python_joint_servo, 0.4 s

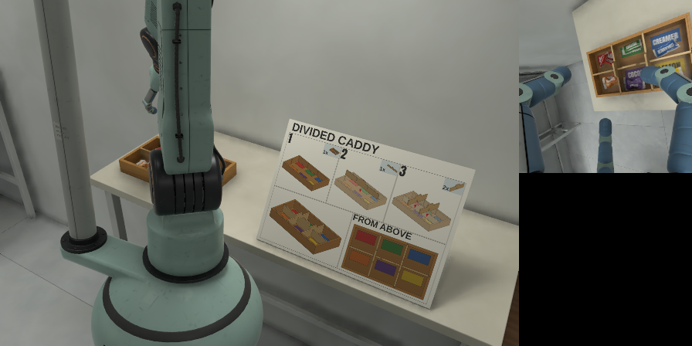R joints -41 -9 138 -29 13 -149, 327 260 1110, 47 33 -82, -67 -46 -58, 87, tips 0 -52 147, 45 26 146, -44 25 147. Torso joints 300. Base. Camera -623 -425 1647, 76 35 -55, 42 -91 1
arm.servo_j([-0.711, -0.161, 2.403, -0.514, 0.231, -2.594])
arm.gripper.move(0.087)
arm.move_thumb(0.000, -0.052, 0.147)
arm.move_index(0.045, 0.026, 0.146)
arm.move_middle(-0.044, 0.025, 0.147)
torso.move(0.300)
base.move(0.000, 0.000, 0.000)

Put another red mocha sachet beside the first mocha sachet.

finish()
